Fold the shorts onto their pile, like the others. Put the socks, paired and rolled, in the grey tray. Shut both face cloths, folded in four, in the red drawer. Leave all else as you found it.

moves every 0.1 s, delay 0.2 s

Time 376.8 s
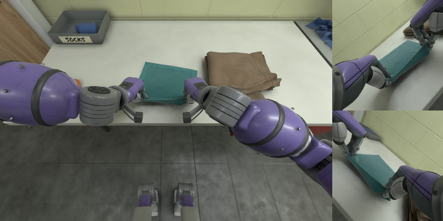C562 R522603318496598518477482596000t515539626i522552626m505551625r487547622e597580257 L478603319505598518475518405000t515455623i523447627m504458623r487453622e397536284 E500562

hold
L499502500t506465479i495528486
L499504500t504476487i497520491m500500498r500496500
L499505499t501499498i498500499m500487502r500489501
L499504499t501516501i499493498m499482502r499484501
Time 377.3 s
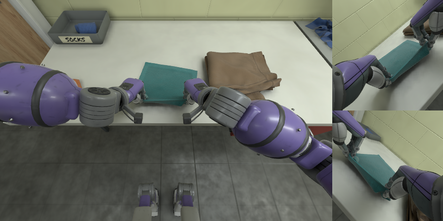C562 R522603318496598517477482596000t515539626i522552626m505551625r487547622e597580257 L478603318505598517475518405000t515455623i523447627m504458623r487453622e397536284 E500562

L498504499t501520502i500489499m499482503r501489500
L498504498t500510502i500501498m500490503r500501499
L495504498t500503500i499501498m501489503r500500499
L491504499t500504500i499498498m502484502r500494500
L488503499t500506500i499496498m502482502r500491500
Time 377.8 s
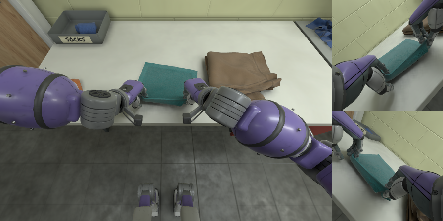C562 R522603318496598517477482596000t515539626i522552626m505551625r487547622e597580257 L477605318505598517475518405015t515469625i522435626m504443624r487441622e397537284 E500562

L487503499m501484501
L486504499i497506498m501488501r500497500e492496491
Re503497502 L486504499i496511498
L485503500i495514497m500493502
L485503500t500498500i497503499m499493501r500498500
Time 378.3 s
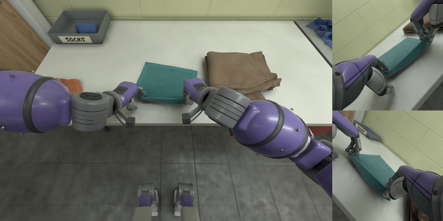C562 R521603318496598517477482596000t515539626i522552626m505551625r487547622e596581257 L472606317505598517474518405033t515474624i523423625m505428624r487432622e393536279 E500562

L484504501t501492498i498505499m499498501
L482504501t500502500i498501500m499502501
L481503502t500494499i497509500m499500501r500499500
L486501500t501485496i499510499m500504499
L488501500t502477492i499513498m500505498
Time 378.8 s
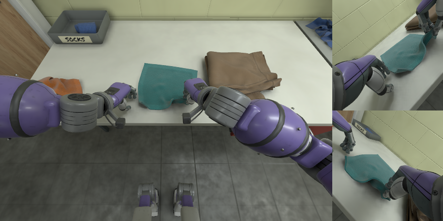C562 R522603318496598517477482596000t515539626i522552626m505551625r487547622e597580258 L466607317505598517475518405030t515471624i521423625m504428625r487430622e388535273 E500562

L488501500t500510501i500502500m500501500
L488501501i500499501m500499501
L488499501t498521505i500496502m500497502r500499500
L489492503t499514502i500493501m500493501r500494500
L491484505i500494500e495488491
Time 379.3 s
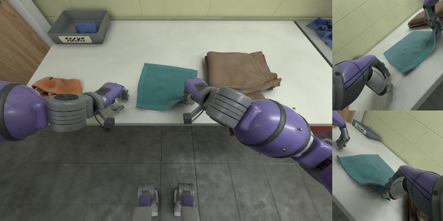C562 R522603318496598517477482596000t515539626i522552626m505551625r487547622e597580258 L459607317505598517475518405026t516472623i521431625m504431625r487430622e384534266 E500562

L492480506
L491479506
L491479506
L492481506
L496489503
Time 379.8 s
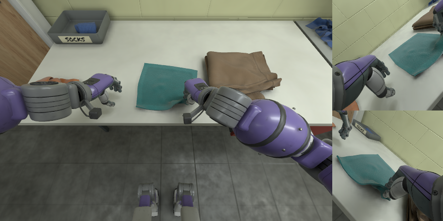C562 R522603318496598517477482596000t515539626i522552626m505551625r487547622e597580258 L454598320505598517475517405042t515482625i521425625m504424626r487424622e380529260 E500562

L498496501
hold
hold
L511504498499499501500t500495500i500503500m500503500r500503500
L522507496498499501500t500493500i500505500m500506500r500505500
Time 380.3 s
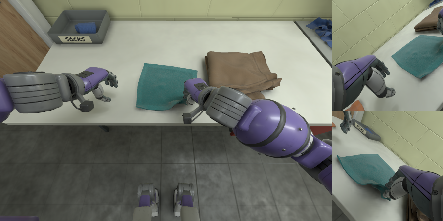C562 R522603318496598517477482596000t515539626i522552626m505551625r487547622e597580258 L452594321505598517475517405043t515482625i521424625m504424626r487424622e379527257 E500562

L527509495497499501500r500505500
L527509494497499501500t500499500i500502500m500502500r500505500e517503533
L527509494497499500500t501493498i500504499m500502499r500503500e521501534
L526508495497499500500t500499500i500502500m500502500e521505530
R500501500 L526509494497499501500t500496499m500502500e523507530
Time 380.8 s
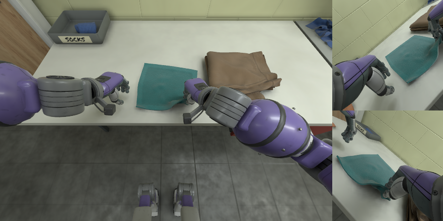C562 R522603318496598517477482596000t515539626i522552626m505551625r487547622e597580258 L464598318503599513477513404032t515476625i521429625m504429626r487430622e385528270 E500562

L525510494497499501500t501492498i500504499m500503499
L517512497t500502500i500501500m500501500
L508515499i500499500m500499500
L503518499i500498501
L502517499m500499500
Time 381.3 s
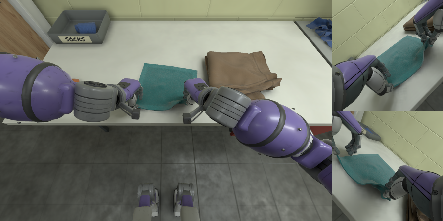C562 R522603318496598517477482596000t515539626i522552626m505551625r487547622e597580258 L475603316502600509478509403023t515470623i521433625m504432625r487431622e396532284 E500562

L501510499
hold
hold
L500500501t500498500i500503500m500502500r500503500
L500500502t500496500i500505500m500505500r500505500
L500500503i500505500r500505500
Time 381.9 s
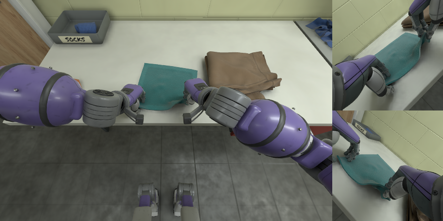C562 R522603318496598517477482596000t515539626i522552626m505551625r487547622e597580258 L476609316502600508478509403028t515475624i521431625m504431625r487431622e398536285 E500562

L500500503t500496500i500506500m500505500r500505500
L501501502t500497500i500506500m500505500r500505500
L501501502t500497500i500506500m500505500r500505500
L500500502t500497500i500506500m500505500r500505500
Lt500496500i500506500m500505500r500506500
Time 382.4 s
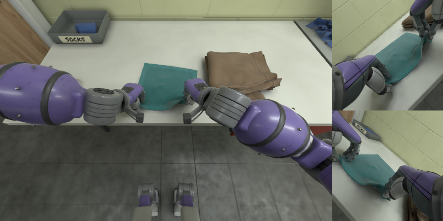C562 R522603318496598517477482596000t515539626i522552626m505551625r487547622e597580258 L476609317502600509478509403016t515470624i521439626m504438625r487438622e398536285 E500562

L500501501t500496500i500506499m500505500r500506500
L500500501t500496500i500507499m500505500r500506500e502496502
L500492502t500496500i500506499m500505500r500506500
L499484503t500495500i500505499m500506500r500506500
L499480504t500494500i500505499m500505500
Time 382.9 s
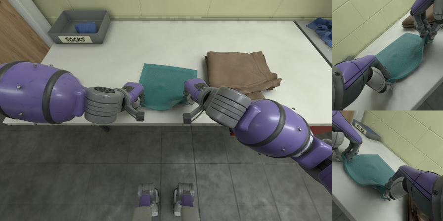C562 R522603318496598517477482596000t515539626i522552626m505551625r487547622e597580258 L476609318502600509478509403005t515466624i521447626m504445626r487447622e399535286 E500562

L499480504t500493500m500506500
L499487504t500496499i500503499m500502499
Lt501480493i498512496m501507497
Lt503465484i497521491m501511494
Lt506456476i497527486m502514492
